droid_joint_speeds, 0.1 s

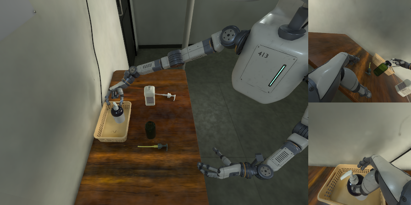R joints 35 47 -1 21 105 -39 -21, 528 -545 897, 59 48 -65, 64 -77 2, 56, tips 15 12 124, 23 83 125, 7 82 125, -10 40 65, -21 39 58. L joints -3 18 -15 82 108 -43 -23, 399 24 868, -5 -96 -27, -100 7 -4, 96, tips 15 11 123, 21 -104 125, 4 -105 125, -13 -105 121, -27 -100 104. Torso joints 649. Camera 747 59 1592, -43 -48 -76, -72 69 -3

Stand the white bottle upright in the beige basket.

[-1.14, 0.45, 0.17, 1.29, 0.02, 0.08, 1.03, 0.41, 0.000, 0.000, 0.000, 0.000, 0.000, 0.000, 0.000, 0.000, 0.000, 0.000, 0.000, 0.000, 0.000, 0.000, 0.000, -0.02, 0.01, -0.01, 0.04, -0.01, 0.02, 0.02, 0.00, 0.000, 0.000, 0.000, 0.000, 0.000, 0.000, 0.000, 0.000, 0.000, 0.000, 0.000, 0.000, 0.000, 0.000, 0.000, -0.003]
